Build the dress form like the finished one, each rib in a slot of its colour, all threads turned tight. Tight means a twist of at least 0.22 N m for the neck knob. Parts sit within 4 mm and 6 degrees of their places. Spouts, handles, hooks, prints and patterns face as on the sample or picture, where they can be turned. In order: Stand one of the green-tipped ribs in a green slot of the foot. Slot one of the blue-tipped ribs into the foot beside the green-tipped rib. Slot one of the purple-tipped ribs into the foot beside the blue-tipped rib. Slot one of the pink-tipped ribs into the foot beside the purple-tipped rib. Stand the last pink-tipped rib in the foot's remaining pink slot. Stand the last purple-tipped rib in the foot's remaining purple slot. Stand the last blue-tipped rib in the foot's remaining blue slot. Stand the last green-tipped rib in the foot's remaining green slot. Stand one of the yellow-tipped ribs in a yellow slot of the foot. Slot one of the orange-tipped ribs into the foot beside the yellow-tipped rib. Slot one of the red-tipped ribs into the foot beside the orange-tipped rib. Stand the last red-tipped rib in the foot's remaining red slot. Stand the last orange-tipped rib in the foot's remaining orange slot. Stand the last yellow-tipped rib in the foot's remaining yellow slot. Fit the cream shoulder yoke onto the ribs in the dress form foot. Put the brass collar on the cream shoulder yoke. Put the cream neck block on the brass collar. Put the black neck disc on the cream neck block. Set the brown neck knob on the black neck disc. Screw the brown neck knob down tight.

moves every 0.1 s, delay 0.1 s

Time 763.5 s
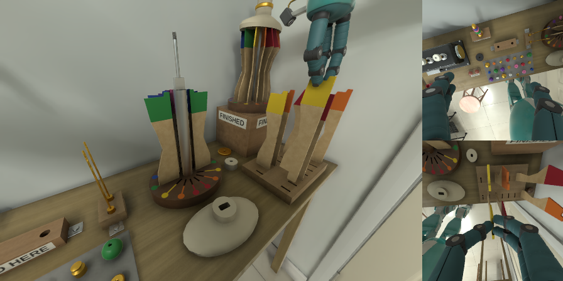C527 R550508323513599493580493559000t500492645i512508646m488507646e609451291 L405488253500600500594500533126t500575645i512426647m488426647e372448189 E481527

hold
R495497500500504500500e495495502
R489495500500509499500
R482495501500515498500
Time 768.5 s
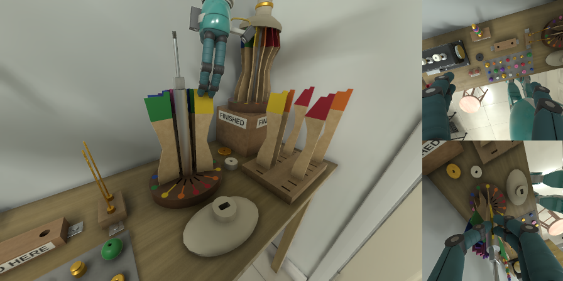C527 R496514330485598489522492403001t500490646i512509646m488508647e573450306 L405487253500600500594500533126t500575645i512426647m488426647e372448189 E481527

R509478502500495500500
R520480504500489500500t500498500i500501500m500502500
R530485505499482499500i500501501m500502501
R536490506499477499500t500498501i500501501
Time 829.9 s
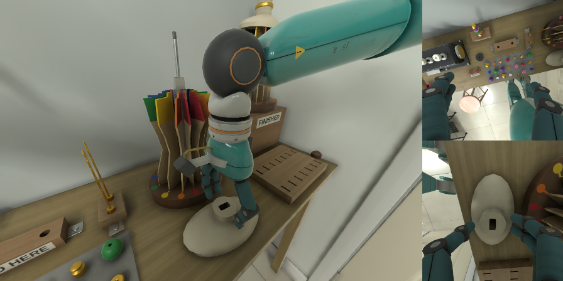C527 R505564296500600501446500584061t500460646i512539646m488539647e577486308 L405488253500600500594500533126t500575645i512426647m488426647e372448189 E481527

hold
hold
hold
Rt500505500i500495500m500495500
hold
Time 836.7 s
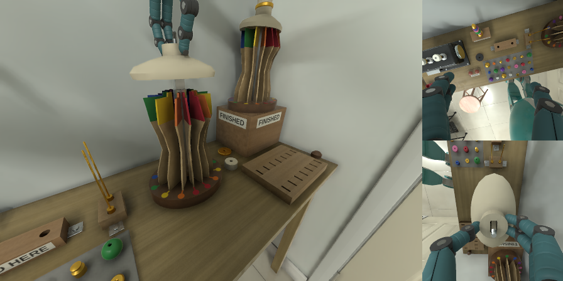C527 R482496327501600501435500576039t500472645i512529646m488528646e553447306 L405487253500600500594500533126t500575645i512426647m488426647e372448189 E481527

hold
hold
R500505500
R500511499
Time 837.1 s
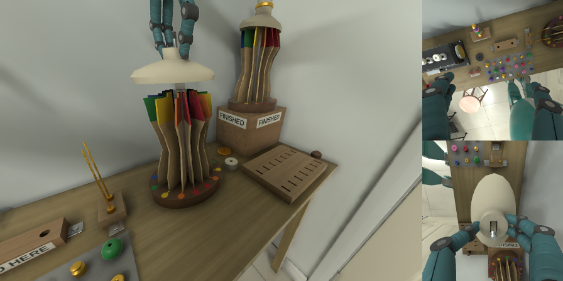C527 R482497327501600501435500576039t500472645i512529646m488528646e554447306 L405487253500600500594500533126t500575645i512426647m488426647e372448189 E481527

R500515499
R500513500
R500509500
R500504500
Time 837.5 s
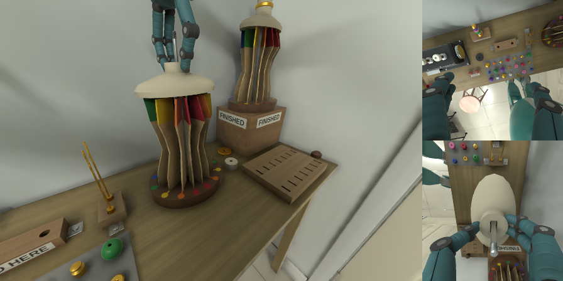C527 R482503327501600501435500576039t500472645i512529646m488528646e554450307 L405487253500600500594500533126t500575645i512426647m488426647e372448189 E481527

R500502500
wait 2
Rt500513497i500489497m500489497
Rt500502500i500498500m500498500
Rt500499500i500501500m500501500
Rt500498500i500503500m500503500
Rt500497500i500504500m500504500
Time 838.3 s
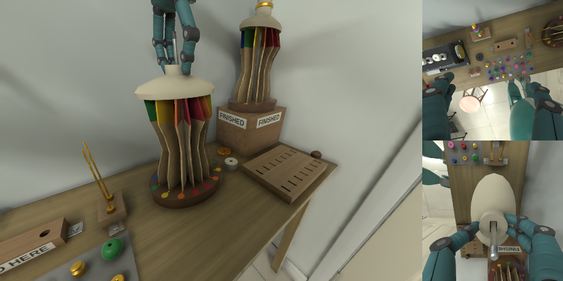C527 R482503327501600501435500576041t500470646i512530646m488529647e554451307 L405488253500600500594500533126t500575645i512426647m488426647e372448189 E481527

Rt500494500i500506500m500506500
Rt500490500i500508500m500509500
Rt500492500i500506500m500507500
hold
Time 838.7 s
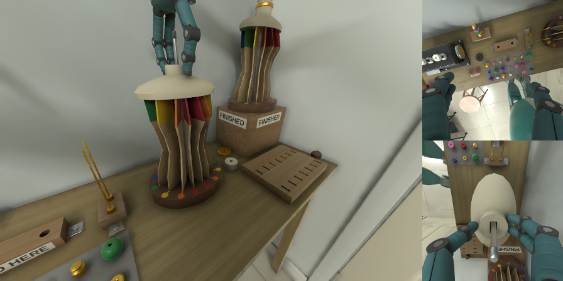C527 R482504327501600501435500576053t500464646i512535646m488535647e554451307 L405487253500600500594500533126t500575645i512426647m488426647e372448189 E481527

hold
R500499500
R500495500
R500489500
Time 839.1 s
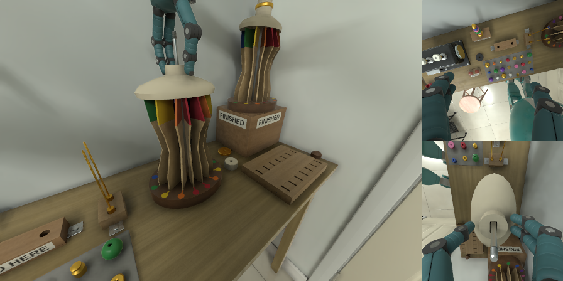C527 R482503327501600501435500576062t500460646i512539646m488539647e554451307 L405487253500600500594500533126t500575645i512426647m488426647e372448189 E481527

R500481500
R500475500e498485495
R500472500
R500472500
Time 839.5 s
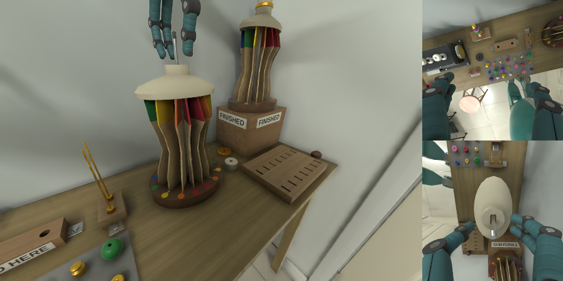C527 R482494327501600501435500576062t500460646i512539646m488539647e554447306 L405487253500600500594500533126t500575645i512426647m488426647e372448189 E481527

R500473500
R500477500
R500488500
hold
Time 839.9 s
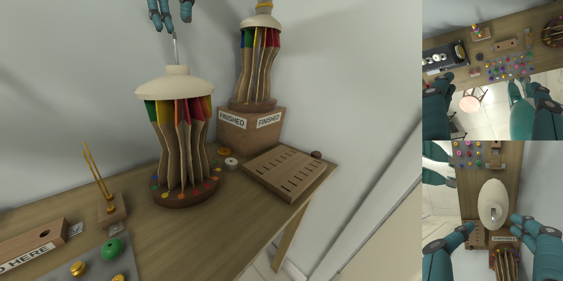C527 R482484327501600501435500576062t500460646i512539646m488539647e552442304 L405488253500600500594500533126t500575645i512426647m488426647e372448189 E481527

R500500500
hold
Rt500499500i500501500m500501500
Rt500492502i500508502m500508502
Rt500480503i500521503m500519503
Rt500470501i500525502m500529501
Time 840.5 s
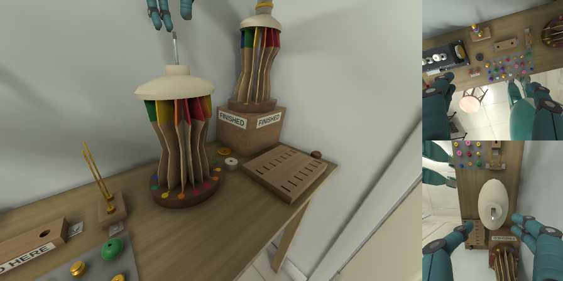C527 R482484327501600501435500576071t500455647i512543648m488543648e552441304 L405488253500600500594500533126t500575645i512426647m488426647e372448189 E481527

Rt500474498i500523499m500527498
Rt500484497i500517497
Rt500493498
hold
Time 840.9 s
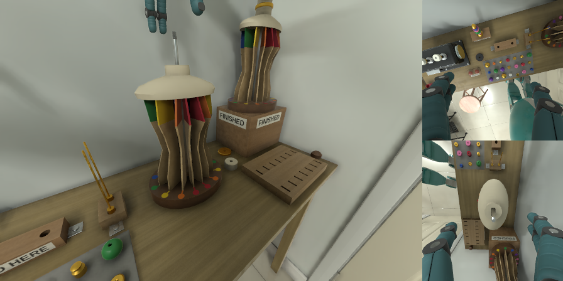C527 R482484327501600501435500576126t500426646i512570648m488572647e552441304 L405488253500600500594500533126t500575645i512426647m488426647e372448189 E481527

hold
R502495501500505500500t500507500i500493500m500494500
R504491503500511500500t500512500i500488500m500489500
R508492504500518500500t500511500i500489500m500489500
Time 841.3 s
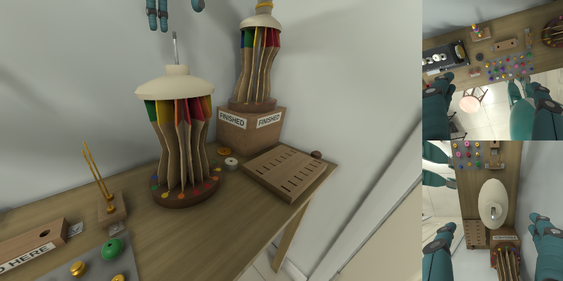C527 R483482327501600501439500580123t500429646i512569647m488570647e552441304 L405488253500600500594500533126t500575645i512426647m488426647e372448189 E481527

R510496504500524500500t500509499i500489499m500490499
R511499505500527500500t500507499i500489499m500490499
R511501506500528500500t500506500i500489500m500489500
R511503506500528500500t500506500i500488499m500488500
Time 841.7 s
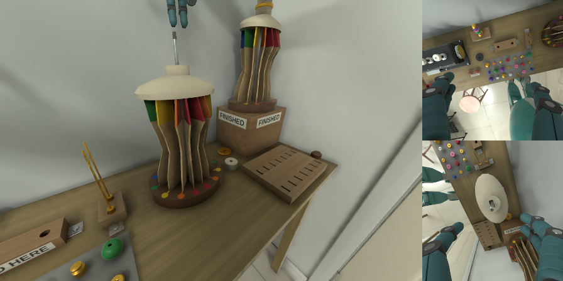C527 R487481330501600501471500596097t500441645i512554646m488556646e555439303 L405488253500600500594500533126t500575645i512426647m488426647e372448189 E481527

R511504506500529500500t500507500i500487495m500488497
R511504506500529500500t500508500i500487491m500488493e510497499
R511504505500529500500t500509500i500493494m500491492e510495498
R511504505500529500500t500509498i500496494m500495493
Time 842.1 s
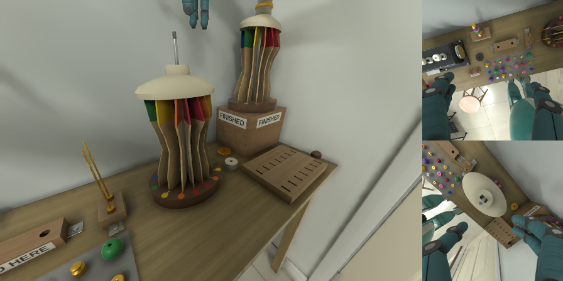C527 R492483332501600500514499599073t500449646i512538640m488540642e559439303 L405488253500600500594500533126t500575645i512426647m488426647e372448189 E481527

R510505506500528500500t500509494m500497495
R509507507500528500500t500509490
R509507507500529500500t500505498i500499499m500498499
R509506507500529500500t500506504i500495499m500494499
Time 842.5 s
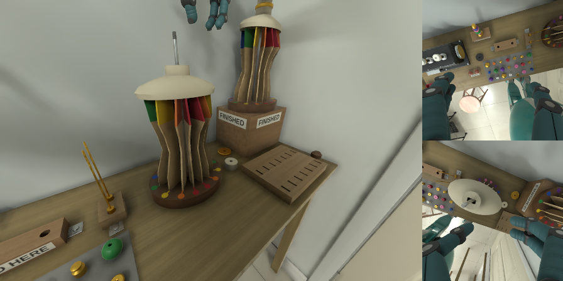C527 R496485335500600500554500584057t500461639i512535636m488536636e563438303 L405488253500600500594500533126t500575645i512426647m488426647e372448189 E481527

R509506507500529500500t500499500i500501500m500501500
R509507507500528500500t500502496i500501500m500500499
R508508507500528500500t500505495i500498499m500498499
R507508507500529500500t500500496i500501500m500501500
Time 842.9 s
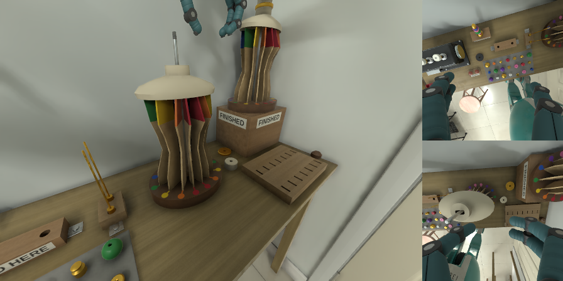C527 R500488338500600500584500554054t500463638i512535636m488534635e566439303 L405488253500600500594500533126t500575645i512426647m488426647e372448189 E481527

R507509507500529500500i500502500m500502500e504498499
R507509508500529500500t500497498m500503501
R507509508500528500500
R506510509500528499500
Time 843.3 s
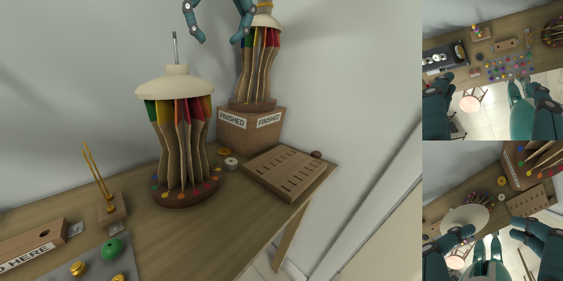C527 R503492341500600500599500513055t500463635i512536635m488535636e567439303 L405487253500600500594500533126t500575645i512426647m488426647e372448189 E481527

R506510509500529499500
R505510510501529500500
R505511510501529500500
R505512511500528500500
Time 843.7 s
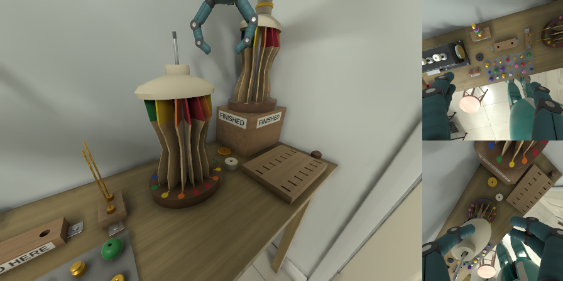C527 R505496345500600500597500476056t500463635i512536635m488536636e568440303 L405487253500600500594500533126t500575645i512426647m488426647e372448189 E481527

R504512511500526500500
R502508507500517500500
hold
hold
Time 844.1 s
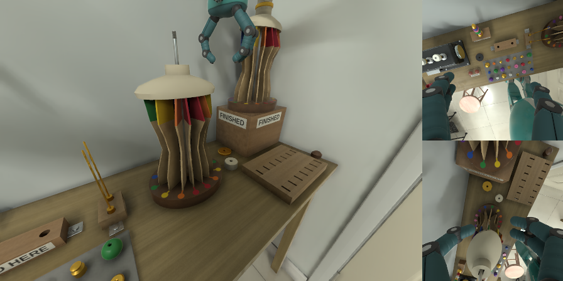C527 R507500349500600500582500443056t500463635i512536635m488536636e567442304 L405487253500600500594500533126t500575645i512426647m488426647e372448189 E481527

hold
R501506505500512500500
R502512511500524500500
R502515514500528500500
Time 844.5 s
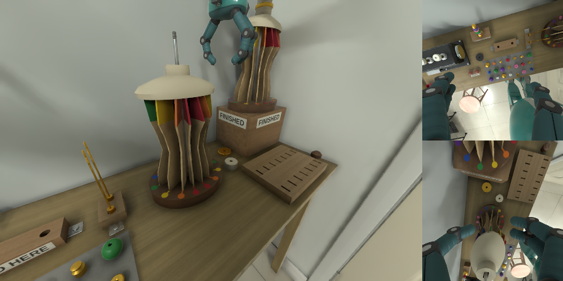C527 R507502351500600501574500433056t500463635i512536635m488536636e567442305 L405487253500600500594500533126t500575645i512426647m488426647e372448189 E481527

R502515515500528500500e491504502
R501517516500529500500
R499517517500529500500
R498519517500529500500
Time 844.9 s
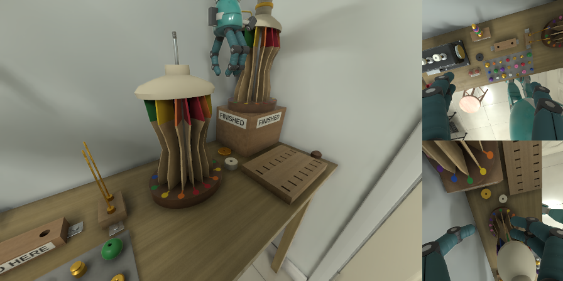C527 R508508356500600500545500410056t500463635i512536635m488536636e563445306 L405487253500600500594500533126t500575645i512426647m488426647e372448189 E481527

R497520517501528500500
R495522516501528500500
R493523515500529500500
R490525513500529500500
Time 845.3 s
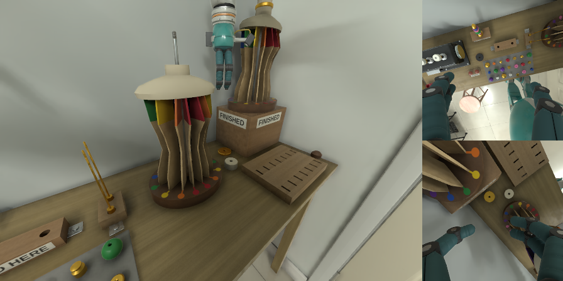C527 R506518364500600501497501400056t500463635i512536635m488536636e556451307 L405487253500600500594500533126t500575645i512426647m488426647e372448189 E481527

R488526511500528500500
R486528507501528500500
R485529504501528500500
R485529501500528500500
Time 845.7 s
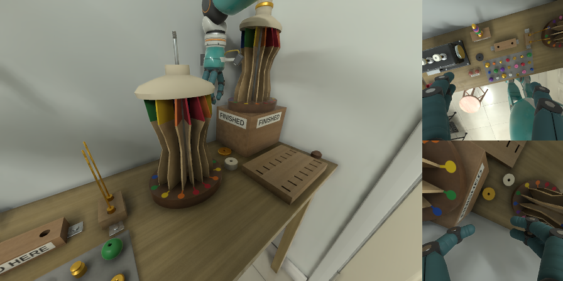C527 R500529368500600501456501410056t500463635i512536635m488536636e546461308 L405487253500600500594500533126t500575645i512426647m488426647e372448189 E481527

R486529499500529500500
R489529497500529500500
R492527496500529500500
R497526496500529500500
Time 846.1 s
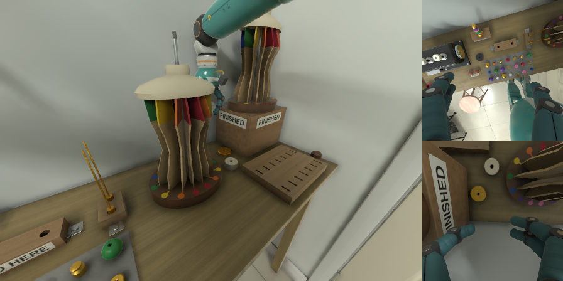C527 R495542368500600501422500437056t500463635i512536635m488536636e537470307 L405487253500600500594500533126t500575645i512426647m488426647e372448189 E481527

R500525497500529500500
R503523498500528500500
R506521501500528500500
R510520503500529500500
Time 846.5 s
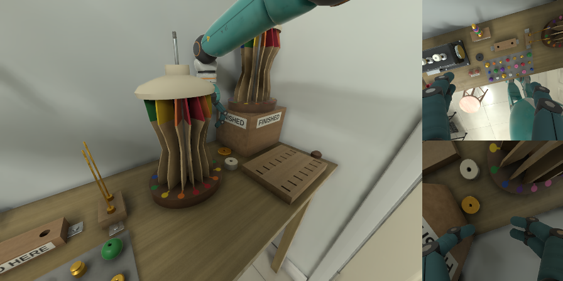C527 R495551366500600500405500470056t500463635i512536635m488536636e536476306 L405487253500600500594500533126t500575645i512426647m488426647e372448189 E481527

R511520505500529500500
R512519507501528500500
R513518507500526500500
R511516505500519500500
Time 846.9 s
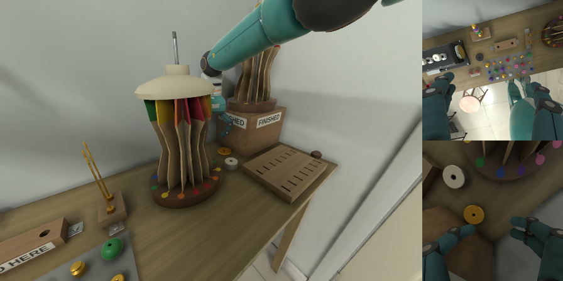C527 R499560368500600501401500513056t500463635i512536635m488536636e536483305 L405487253500600500594500533126t500575645i512426647m488426647e372448189 E481527

R505511502500510500500e489517493
R502504501e492508495
hold
R500499501
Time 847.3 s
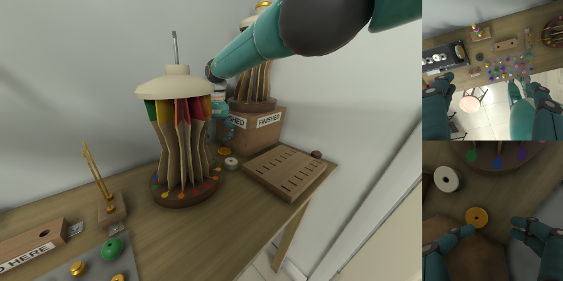C527 R503565370500600500405500531056t500463635i512536635m488536636e532490303 L405487253500600500594500533126t500575645i512426647m488426647e372448189 E481527

hold
hold
R500505499
R501506499
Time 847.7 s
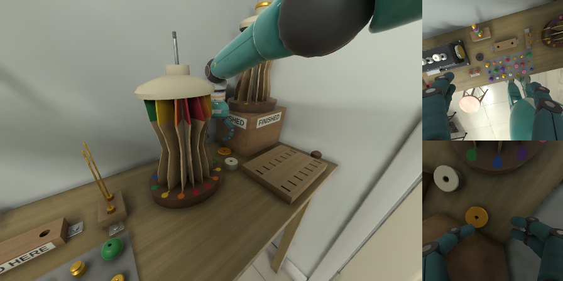C527 R503565370500600501405500531056t500463635i512536635m488536636e531490302 L405487253500600500594500533126t500575645i512426647m488426647e372448189 E481527

hold
hold
hold
Re493505496
hold
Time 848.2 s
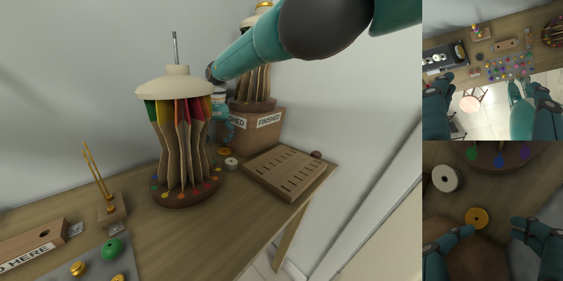C527 R503566370500600501405500530056t500463635i512536635m488536636e531491302 L405487253500600500594500533126t500575645i512426647m488426647e372448189 E481527

Re489510494
hold
Re494505497
R499499501
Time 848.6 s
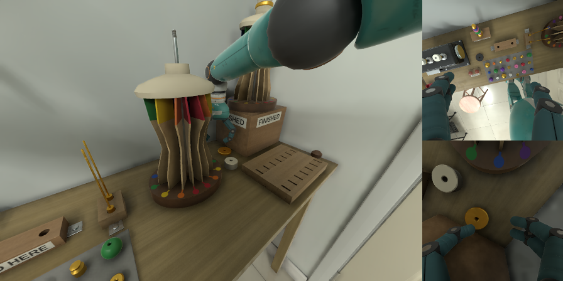C527 R503566370500600500405500530056t500463635i512536635m488536636e528494300 L405487254500600500594500533126t500575645i512426647m488426647e372448190 E481527

hold
hold
hold
R501506500500501500500e515492509
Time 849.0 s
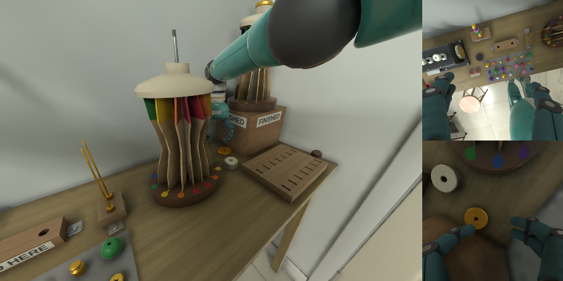C527 R502565370500600501405500531056t500463635i512536635m488536636e528494300 L405487253500600500594500533126t500575645i512426647m488426647e372448189 E481527

R501509500e522488513
R502505500e513493508
hold
R499499500
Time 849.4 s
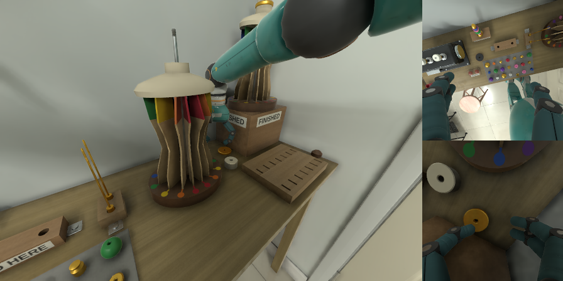C527 R503568370500600501405500531056t500463635i512536635m488536636e533490304 L405487254500600500594500533126t500575645i512426647m488426647e372448190 E481527

hold
hold
R500499500e506494504
R500498500e514488510 L500499500
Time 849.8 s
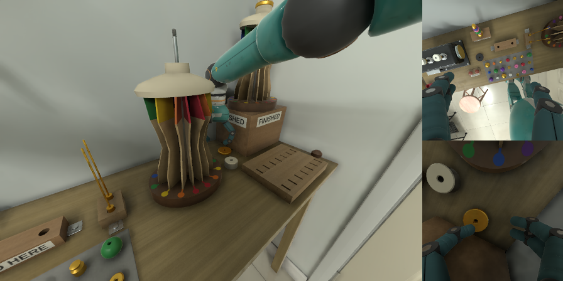C527 R503568370500600501405500531056t500463635i512536635m488536636e533490304 L405487253500600500594500533126t500575645i512426647m488426647e372448189 E481527

R500498501e519485514
Re519486516 Le499506502
R500498501e518486516 L500498500e498509503
Re517488515 Le498511505
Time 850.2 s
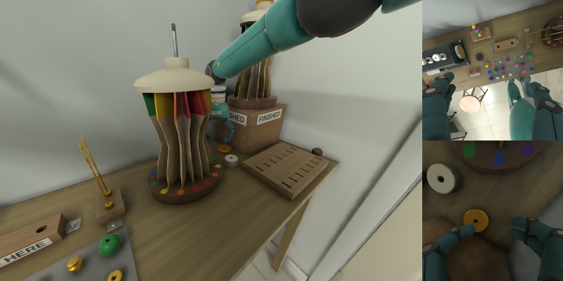C527 R503565370500600501405500531056t500463635i512536635m488536636e540483309 L405484254500600500595500533126t500575645i512426647m488426647e372447190 E481527

Re515491513 L501499499e498513506
Re513494512 Le498514507
R500498501e512496510 Le498515507
R500500500e510499509 Le498515508
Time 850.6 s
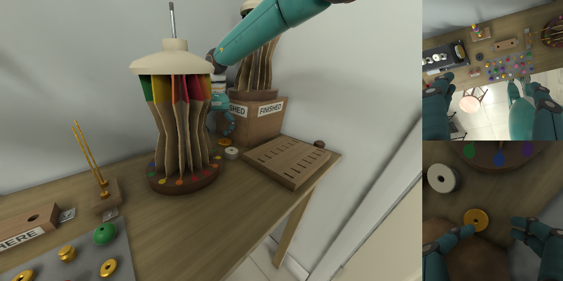C527 R503558370500600501405500531056t500463635i512536635m488536636e546472315 L405477254500600500594500533126t500575645i512426647m488426647e371446193 E481527

Re508500507 Le498514508
Re506501505 L500500500e498512508
R499499500e504501503 Le499510506
R500502499e502502503
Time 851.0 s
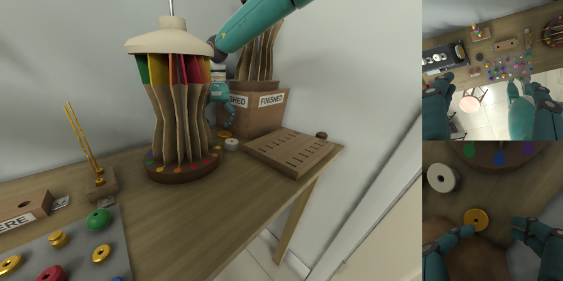C527 R502550371500600501405500531056t500463635i512536635m488536636e549464319 L404469255499600501594500533126t500575645i512426647m488426647e370444198 E481527

Re501502502 L500501501
hold
L500501500
R500501500
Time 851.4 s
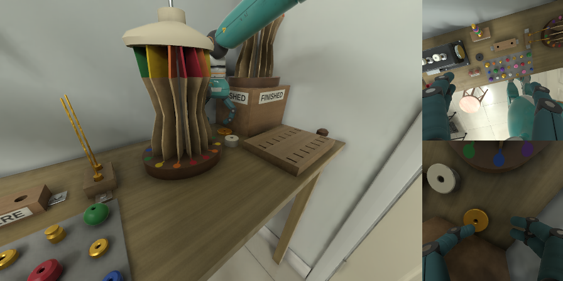C527 R502548371500600501405500531056t500463635i512536635m488536636e550462320 L404467255499600501594500533126t500575645i512426647m488426647e369443200 E481527

hold
hold
R500507501500501500500
R500513502500502500500
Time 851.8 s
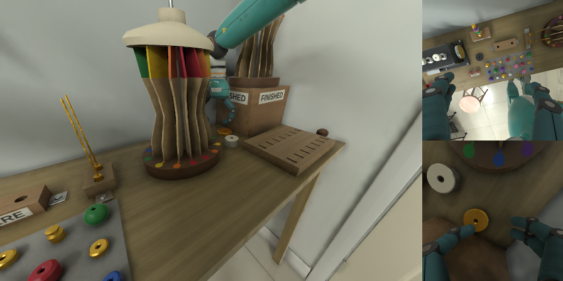C527 R502548372500600501405500531056t500463635i512536635m488536636e550462320 L404467255499600500594500533126t500575645i512426647m488426647e369443199 E481527

R500516502499502499500
R501514502
R501510501500501500500
R500506500
